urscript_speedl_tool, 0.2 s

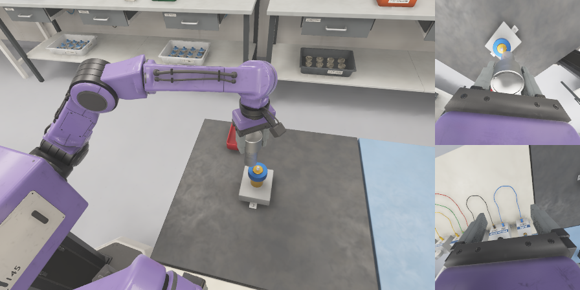R -78 449 23, 0 100 0, 33 0 94, 94. L 58 526 441, 0 100 0, -94 -1 -34, 54. Base. Camera 756, -5 76 64, 100 7 0

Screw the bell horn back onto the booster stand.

speedl(in_tool([0.000, 0.000, 0.000, 0.00, 0.00, 0.00]), a=5) # right
rq_move(0) # right
speedl(in_tool([0.030, -0.030, 0.030, -0.01, 0.03, -1.07]), a=5) # left
rq_move(136) # left
set_base([0.000, 0.000, 0.00])
